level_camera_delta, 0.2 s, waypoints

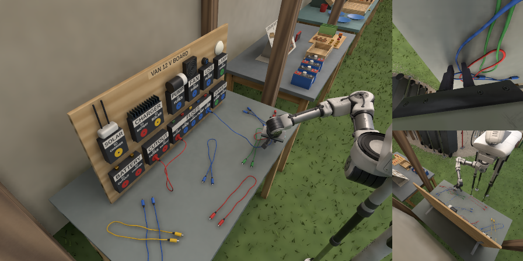R 399 931 919, 23 86 45, -90 1 44, 19. Base. Camera 946, -1 68 73, 100 1 0

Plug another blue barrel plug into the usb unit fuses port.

R500500500500500500481 B500500500
